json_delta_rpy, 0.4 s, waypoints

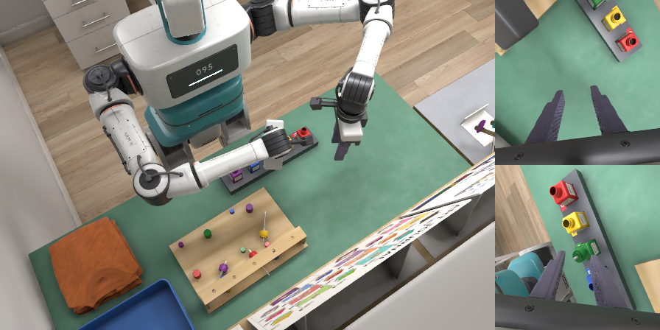R 316 103 119, -42 23 -88, 72 -50 -48, 42. L 455 233 195, 0 0 -100, -88 48 0, 45. Base. Camera 836 -251 1178, -42 22 -88, 51 86 -3

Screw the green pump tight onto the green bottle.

{"right": {"position": {"x": -3.8, "y": 0.9, "z": 3.2}, "rotation": {"roll": 7.4, "pitch": -21.0, "yaw": 45.5}}, "left": {"position": {"x": -0.2, "y": -0.1, "z": -0.1}}, "base": {"forward": -0.1, "left": 0.0, "turn_left": 0.0}}
